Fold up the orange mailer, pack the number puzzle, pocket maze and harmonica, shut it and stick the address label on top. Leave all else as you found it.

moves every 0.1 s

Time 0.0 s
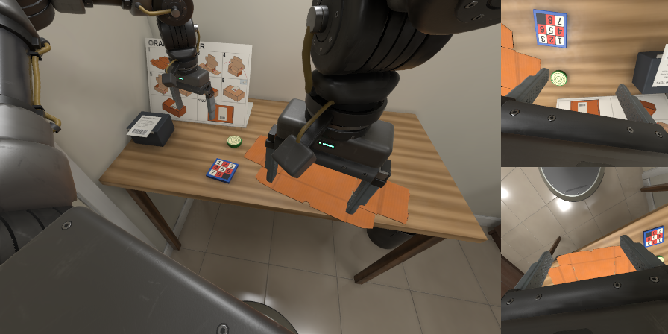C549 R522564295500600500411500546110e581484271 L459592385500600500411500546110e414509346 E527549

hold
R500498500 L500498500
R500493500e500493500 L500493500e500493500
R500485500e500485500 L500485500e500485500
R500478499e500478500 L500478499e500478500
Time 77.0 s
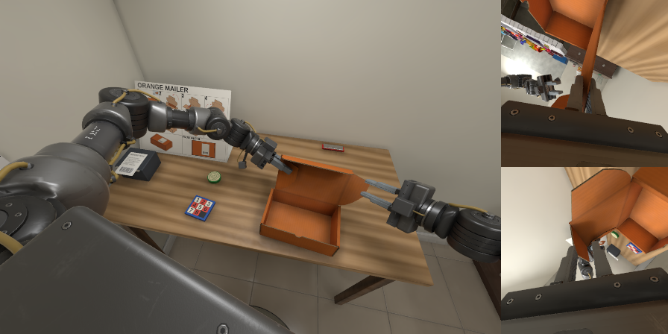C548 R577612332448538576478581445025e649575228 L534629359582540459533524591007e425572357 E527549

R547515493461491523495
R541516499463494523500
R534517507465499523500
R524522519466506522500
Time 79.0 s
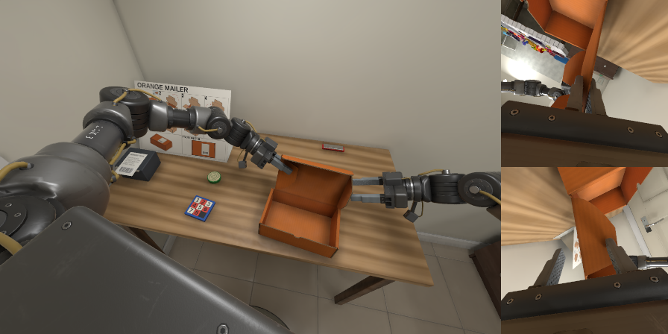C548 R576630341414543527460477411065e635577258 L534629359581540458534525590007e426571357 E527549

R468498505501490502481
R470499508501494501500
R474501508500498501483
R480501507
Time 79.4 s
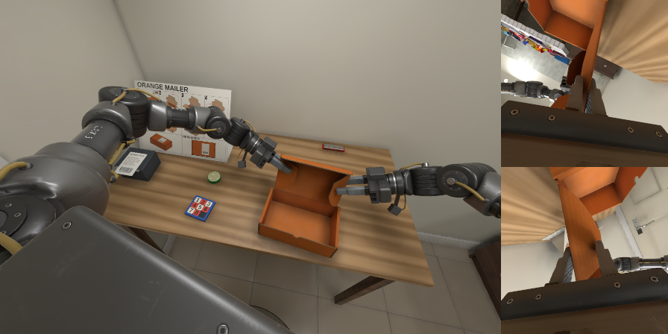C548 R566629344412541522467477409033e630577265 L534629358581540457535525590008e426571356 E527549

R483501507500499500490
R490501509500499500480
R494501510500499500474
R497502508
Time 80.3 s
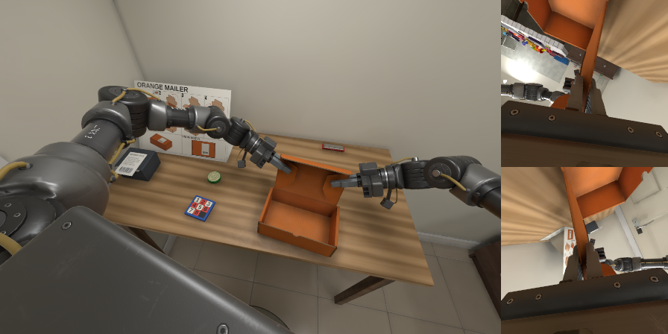C548 R564630348411541520469476408007e625576271 L534629359581540458535525590007e426571357 E527549

hold
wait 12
R496500500501502500511 L501502498501498501512
R496500497501502500535 L500502496501498501536
R497499493 L497501494
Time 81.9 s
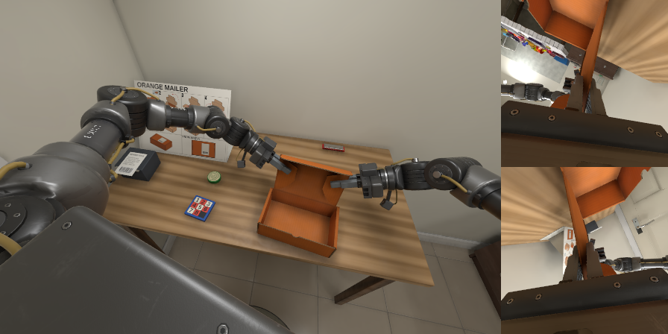C549 R564630347411541520468476408008e625577270 L533629358581540458535525591007e425571356 E527549

R502498491500501499540 L493500493500498500540
R508498488500501499535 L487497495500498500540
R513498487500501500527 L482498497500499500533
R520499487 L476498502
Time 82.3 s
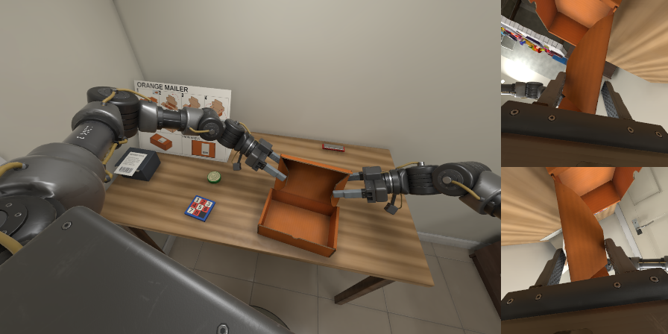C549 R565629344412542521467477408065e630577265 L530629356582541460532525591059e419570355 E527549

R527499488 L472499507500500500506
R532500489 L469500511
R534500486501500499500 L464503511501501502508e481489495
R530500469504501494500 L450512502508503513500e477474496
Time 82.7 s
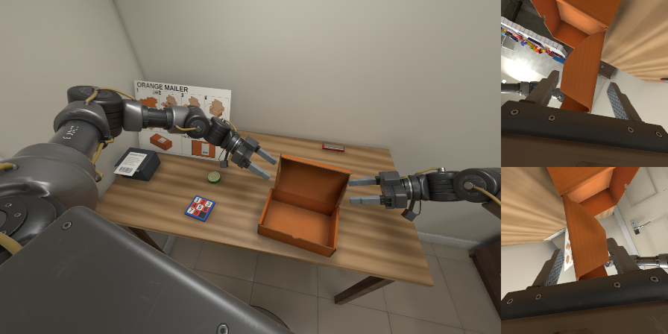C549 R577629338412542522467477409070e635575259 L517629359582541460532524591080e411568353 E527549

R523499450507502489497 L437522491515505525508e476460496
R519499439509503486500 L431527483519506532500
R518496438509503486500 L431527482520506533507
R517498442508503487496e524485434 L433528485519506532500
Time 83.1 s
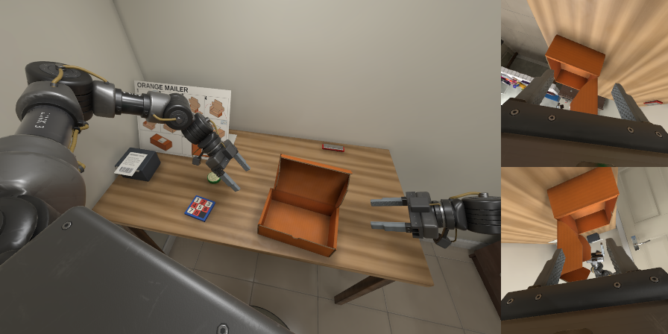C548 R585629317421553531460494408067e648572235 L491638356558576469531515594095e402554351 E527549

R516499447508503487496 L435528487518506531507
R515500450508503488500 L439526489517506529500
R515500450507503488500 L443524488517506528506
R515499450507502488500 L446523488516505526500e507504504
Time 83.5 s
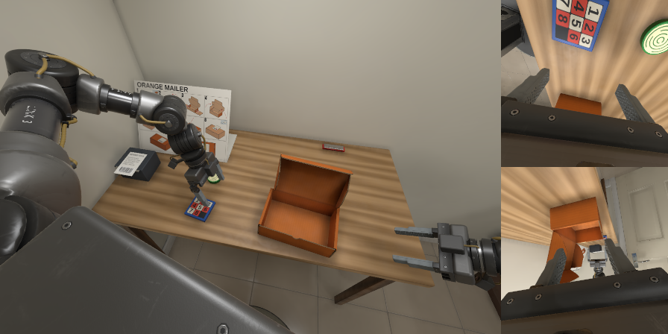C549 R592628296433562540456511411063e654566209 L467649350522597487534505594108e400549349 E527549

R514499453507502489496 L452520489514504524500e509510505
R513500456506502490500 L469513493509503516500e508509505
R511499462505502491500 L488505498e506503504
R508500474503501494500 Le503501502
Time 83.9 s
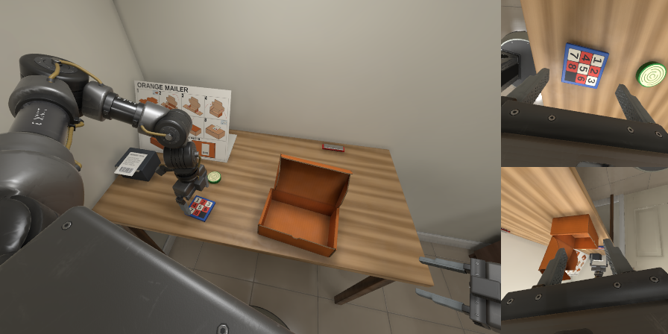C549 R597628279444568548456525414059e653561189 L454654348501600499537500593108e402552351 E527549

hold
hold
R500501502500500500500
hold
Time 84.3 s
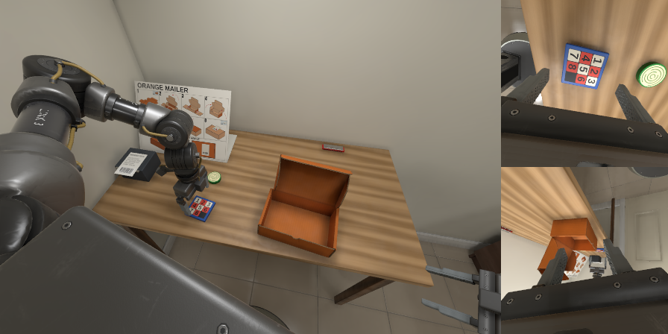C548 R598629276445568549456527414059e652560185 L454654348500600499538500593108e403553351 E527549

hold
hold
hold
L499499499
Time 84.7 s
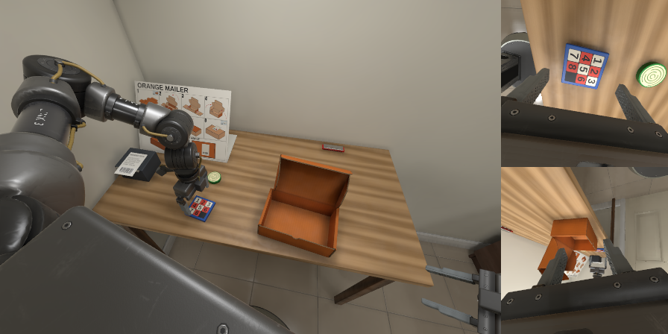C548 R598629276446568549456527414059e652560186 L454654348500600500537500593108e403553351 E527549

hold
hold
L500500499
hold
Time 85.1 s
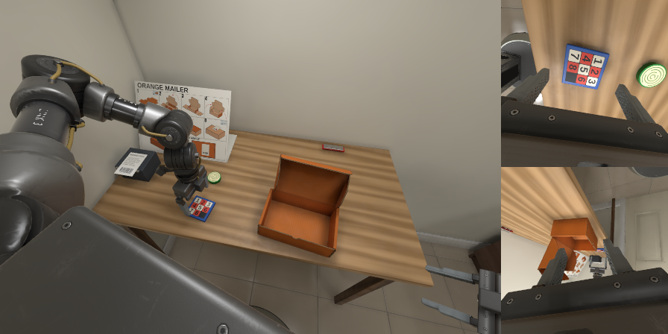C549 R598629276446568549456527414059e652560185 L454654347500600500537500593108e402553351 E527549

hold
L500514500
L499527499
L498532499
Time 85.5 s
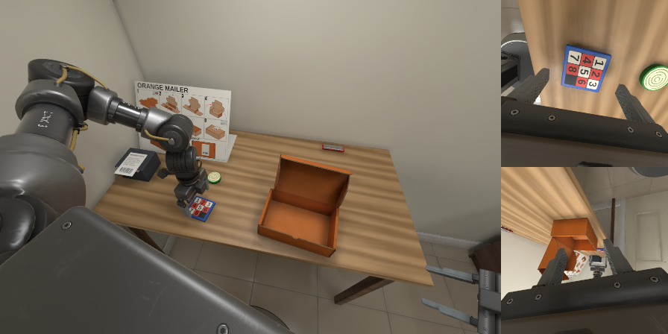C548 R598629276446568549456527414059e652560186 L454659347500600499538501593108e403556351 E527549

L499527499
L500521499
L500516499
L500509500
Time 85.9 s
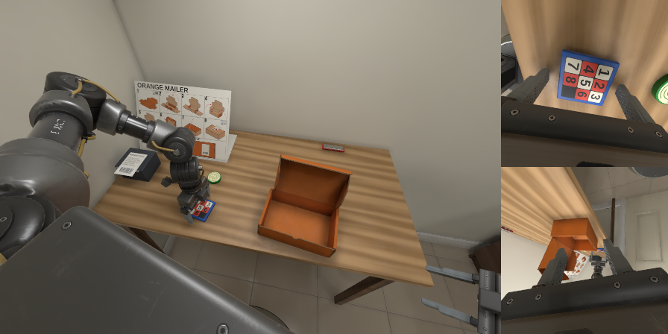C549 R598629276446568549456527414059e652560185 L454668347500600499538501593108e405562351 E527549

hold
hold
L500500500500499500464
hold
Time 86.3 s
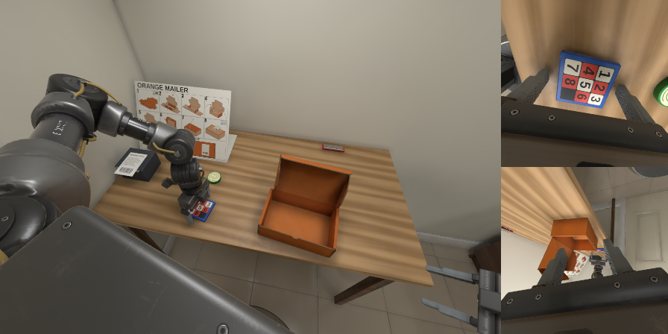C549 R598629276446568549456527414059e652560185 L454669347500600499537501593108e405562351 E527549

hold
hold
hold
hold
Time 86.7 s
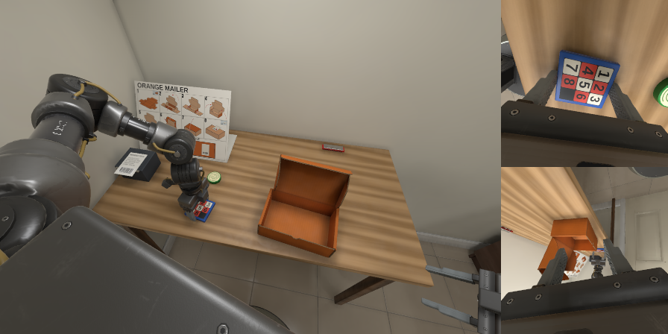C549 R598629276446568549456527414059e652560185 L454669347500600499537501593083e405562351 E527549

L500497500
L500483500
L500467500
L500456500e491471499
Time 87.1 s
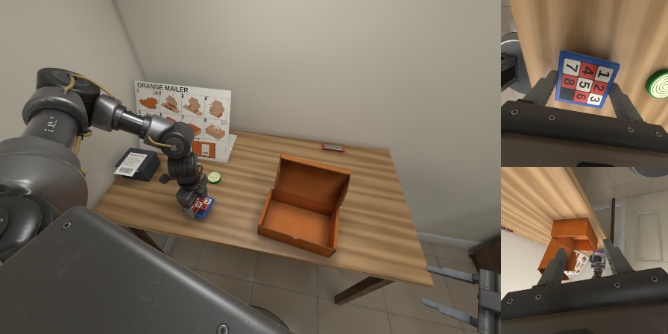C549 R598629276446568549456527414059e652560185 L454661347500600500537500593083e404559351 E527549

L500458499
L500472500
L500488500
hold
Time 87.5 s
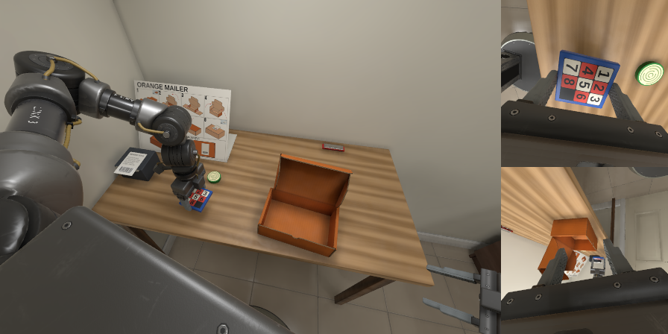C548 R598628276446568549456527414059e652560185 L454651347500600499537501593083e401551350 E527549

hold
hold
L521497494
L542495488500499500500
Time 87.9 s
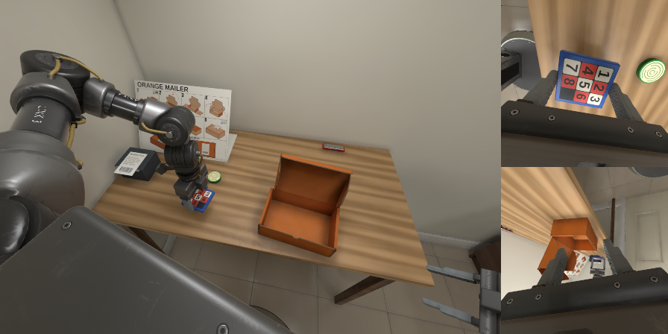C548 R598628276446568549456527414059e653560185 L459650346500600499536500593083e404551351 E527549

L555493485
L555493485500499500500e560496519
L553493485500499500500e561495515
L550493486e558496510
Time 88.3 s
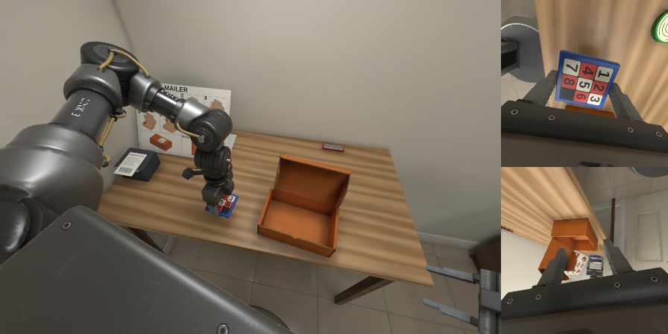C549 R598628276446568549456527414059e652560185 L479648340499600500535501594083e427550359 E527549

L549493486500499499500e555497506
L548493486500498499500
L548494486
L546496487
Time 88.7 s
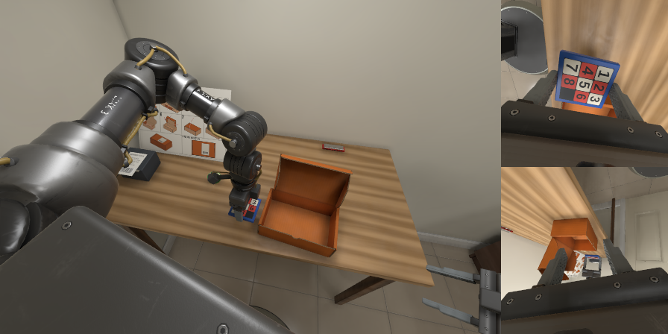C549 R598628276446568549456527414059e652560185 L498646334500600500533500594083e448549360 E527549

L544498486
L542500486
L542502486e545501491
L540502488
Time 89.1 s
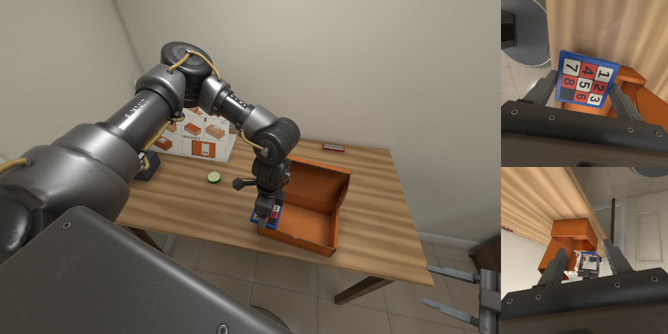C549 R598628276446568549456527414059e652560185 L515646329500600500533500594083e467550358 E527549

L539501496
L536502504
L529508511
L521516512
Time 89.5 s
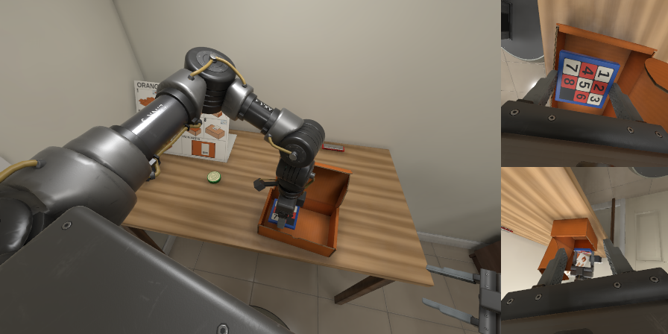C548 R598628276446568549456527414059e652560185 L528648330500600499533501594083e478551354 E527549

L511525511
L505530508
L501533505
L500532502
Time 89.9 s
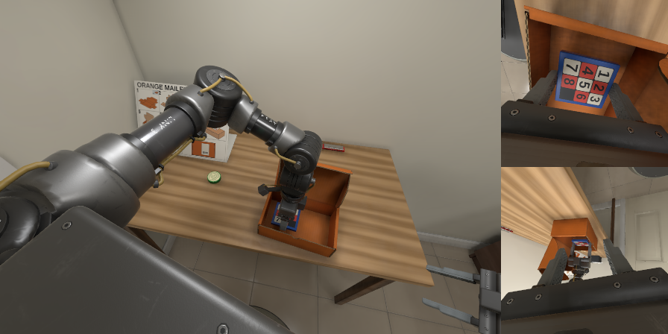C549 R598628276446568549456527414059e652560185 L530658333500600499533501594083e481559353 E527549

L500526501
L500519500e503511497
L500512500
L500508500500500500512
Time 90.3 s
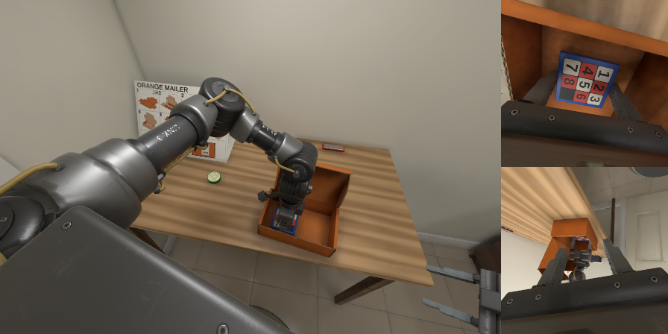C549 R598628276446568549456527414059e652560185 L530667333500600500533500594083e482565351 E527549

hold
hold
hold
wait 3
L499474498
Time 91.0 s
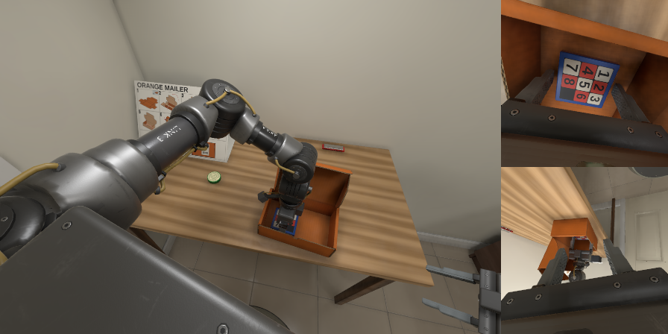C549 R598628276446568549456527414059e652560185 L530668333500600499533500594095e482566351 E527549

L497450496
L488441488e488457509
L474453481
L456469487
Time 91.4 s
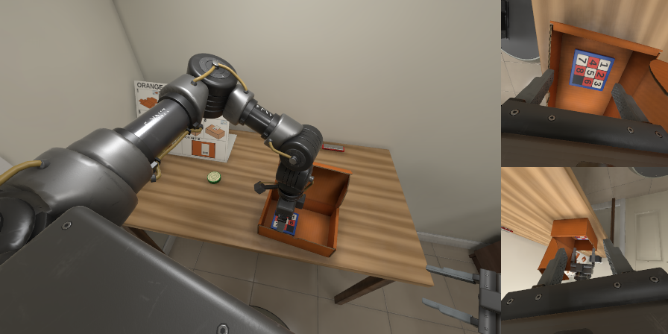C548 R598628276446568549456527414059e652560185 L526649329501600500533500594095e478552354 E527549

L443483500
L436492513
L435496521499500500497e432493511
L443500532499500499500e428496507
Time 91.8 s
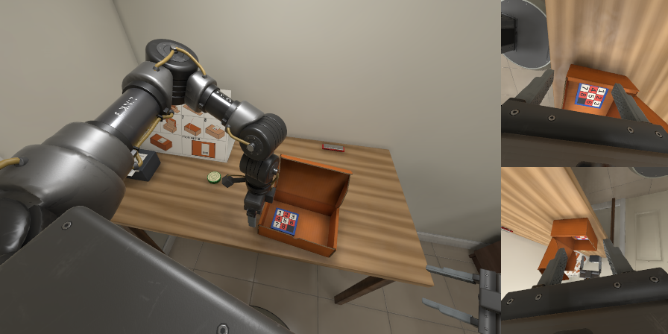C549 R598628276446568549456527414059e652560185 L503645332501600500533500594095e456549360 E527549

Re500501500 L455505542499499497500e431500502
L463509547498499496500e436505497
R500500500 L465510547498500496496e444505494
L467509545499500496500e452504493
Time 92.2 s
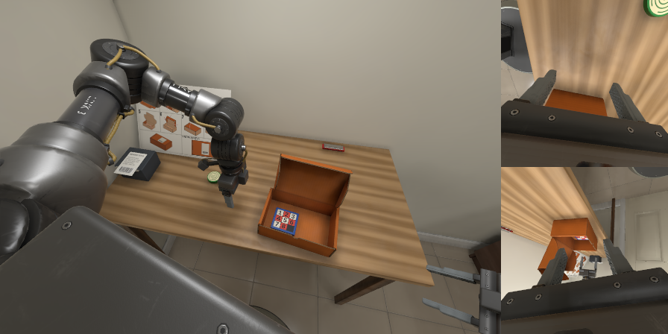C549 R598628276446568549456527414059e652560185 L487647349505600497533501594088e430549359 E527549

L467508544499500496500e458504492
L469508541499500496500e466504492
L471507540499500496496e472504492
L472507539499500496500e478504494
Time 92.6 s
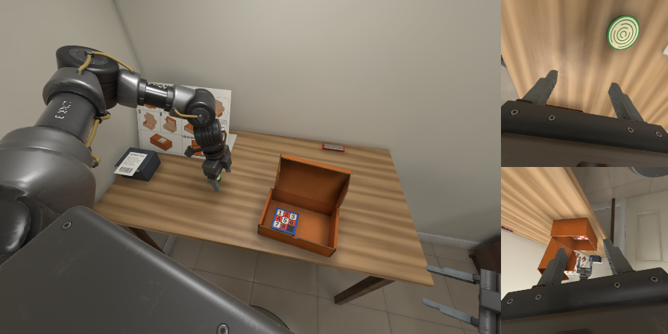C548 R598628276446568549456527414059e652560185 L475650366511599495533501594084e416551356 E527549

L473507537499500496500e483504495
L474507535500500496500e487502496
L477506531500500497500e492504498
L485504520e496504498
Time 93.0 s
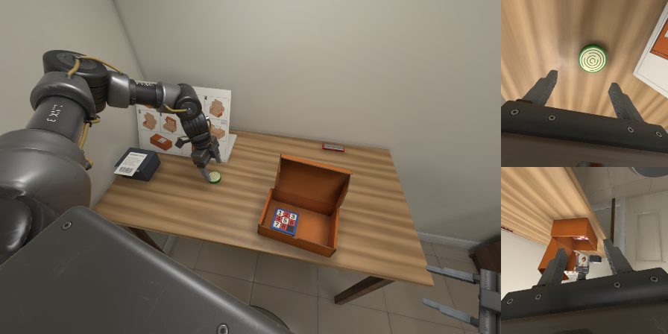C549 R598628276446568549456527414059e652560185 L465653380516599494534501594084e411552354 E527549

L494501508500499499497e498501500
L500500501500500500497e501499500
L500500499500500500500
L501499500
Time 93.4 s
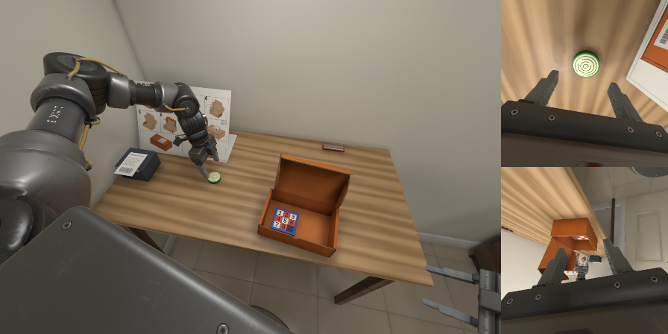C549 R598628276446568549456527414059e652560185 L463654382516598493534501594081e410553354 E527549

hold
hold
hold
L500513500
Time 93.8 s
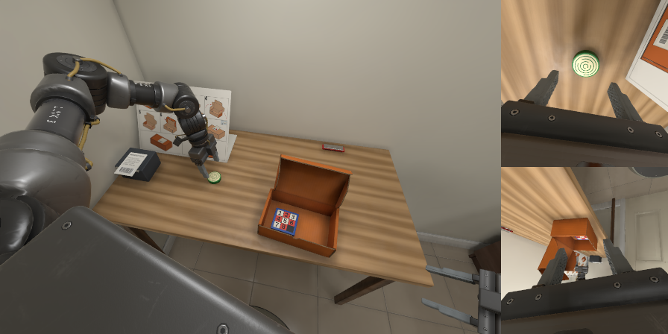C549 R598628276446568549456527414059e652560185 L463654382517598494533501594081e410553354 E527549

L500526500
L499533499
L499528500
L499522500
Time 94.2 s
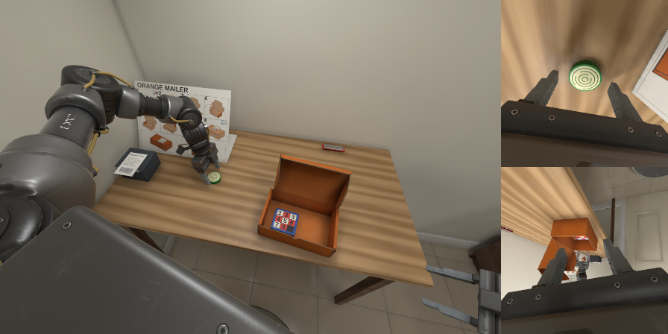C549 R598628276446568549456527414059e652560185 L463664382516598493533501594081e413559354 E527549

L499516500
L499509500
hold
L500500500
L500500499500500500463
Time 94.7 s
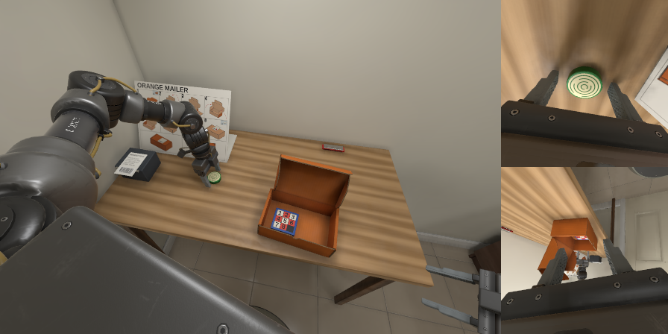C549 R598628276446568549456527414059e652560185 L463669382517598493533501594081e414562355 E527549

hold
hold
hold
hold
